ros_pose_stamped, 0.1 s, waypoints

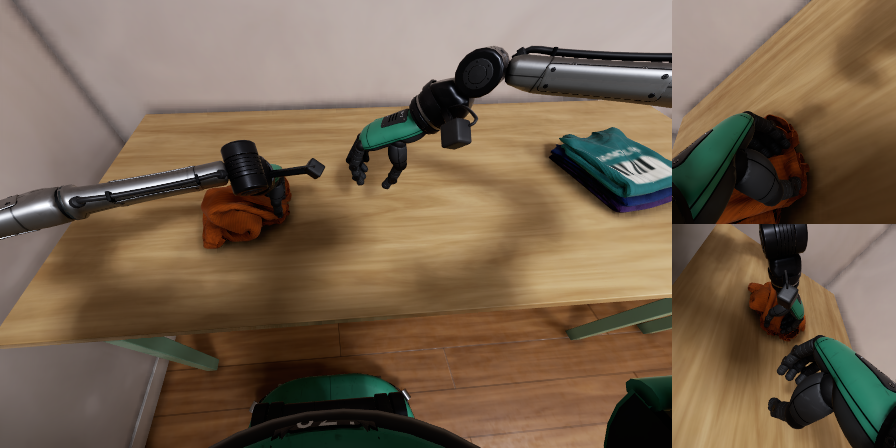R 478 -102 140, 0 0 -100, 36 93 0, 32, tips 15 23 124, 21 70 125, 4 70 126, -12 71 122, -28 72 110. L 530 95 27, -1 0 -100, -100 -6 1, 40, tips 15 -19 124, 21 -74 126, 4 -74 125, -13 -75 122, -27 -77 109. Base. Camera 142 -6 466, 59 -5 -81, -7 -100 1
right_pose: {position: {x: 0.4781, y: -0.1020, z: 0.1402}, orientation: {x: -0.184, y: -0.983, z: -0.001, w: 0.002}}
right_gripper: {position: 0.0319}
right_thumb: {thumb_x: 0.0147, thumb_y: 0.0233, thumb_z: 0.1241}
right_index: {index_x: 0.0209, index_y: 0.0699, index_z: 0.1250}
right_middle: {middle_x: 0.0042, middle_y: 0.0704, middle_z: 0.1257}
right_ring: {ring_x: -0.0124, ring_y: 0.0706, ring_z: 0.1215}
right_little: {little_x: -0.0277, little_y: 0.0723, little_z: 0.1095}
left_pose: {position: {x: 0.5301, y: 0.0950, z: 0.0265}, orientation: {x: 0.728, y: -0.685, z: -0.001, w: 0.003}}
left_gripper: {position: 0.0395}
left_thumb: {thumb_x: 0.0151, thumb_y: -0.0194, thumb_z: 0.1245}
left_index: {index_x: 0.0210, index_y: -0.0739, index_z: 0.1256}
left_middle: {middle_x: 0.0039, middle_y: -0.0739, middle_z: 0.1248}
left_ring: {ring_x: -0.0126, ring_y: -0.0749, ring_z: 0.1217}
left_little: {little_x: -0.0272, little_y: -0.0767, little_z: 0.1092}
base: {forward: 0.0000, left: 0.0000, turn_left: 0.000}

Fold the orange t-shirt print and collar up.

right_pose: {position: {x: 0.4783, y: -0.1022, z: 0.1397}, orientation: {x: -0.185, y: -0.983, z: 0.002, w: -0.001}}
right_gripper: {position: 0.0328}
right_thumb: {thumb_x: 0.0148, thumb_y: 0.0230, thumb_z: 0.1250}
right_middle: {middle_x: 0.0043, middle_y: 0.0705, middle_z: 0.1257}
right_ring: {ring_x: -0.0124, ring_y: 0.0707, ring_z: 0.1215}
right_little: {little_x: -0.0276, little_y: 0.0725, little_z: 0.1095}
left_pose: {position: {x: 0.5293, y: 0.0950, z: 0.0252}, orientation: {x: 0.723, y: -0.691, z: 0.000, w: 0.004}}
left_gripper: {position: 0.0323}
left_thumb: {thumb_x: 0.0151, thumb_y: -0.0244, thumb_z: 0.1245}
left_index: {index_x: 0.0210, index_y: -0.0679, index_z: 0.1256}
left_middle: {middle_x: 0.0038, middle_y: -0.0699, middle_z: 0.1258}
left_ring: {ring_x: -0.0126, ring_y: -0.0699, ring_z: 0.1217}
left_little: {little_x: -0.0272, little_y: -0.0717, little_z: 0.1092}
base: {forward: -0.0002, left: -0.0005, turn_left: 0.000}
